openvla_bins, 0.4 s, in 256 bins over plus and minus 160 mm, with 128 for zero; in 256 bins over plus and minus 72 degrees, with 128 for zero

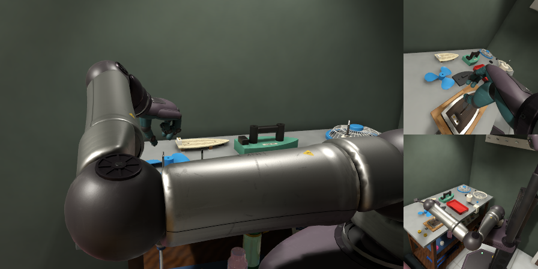R -98 6 831, 1 77 64, 72 -45 53, 23, tips 15 27 124, 24 66 126, 6 66 125, -10 40 66, -21 39 60. Base. Camera 426, 1 -95 -32

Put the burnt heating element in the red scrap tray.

108 160 118 116 170 123 62 128 128 128 128 128 128 128 128 128 128 128 128 128 128 128 128 128 128
